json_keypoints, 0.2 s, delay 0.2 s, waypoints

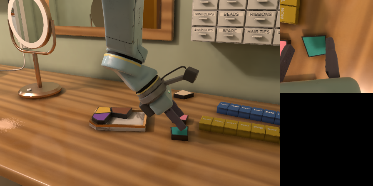R 597 -190 46, 26 -57 -78, -91 -41 0, 59. Camera 100 -363 306, 82 46 -33, 48 -88 -2
{"arm": {"points": [566.5, -121.8, 139.6, 633.3, -174.4, 46.3, 561.4, -206.2, 45.9]}}

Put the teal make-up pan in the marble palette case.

{"arm": {"points": [566.0, -121.9, 132.2, 633.0, -174.5, 39.0, 561.2, -206.4, 38.6]}}
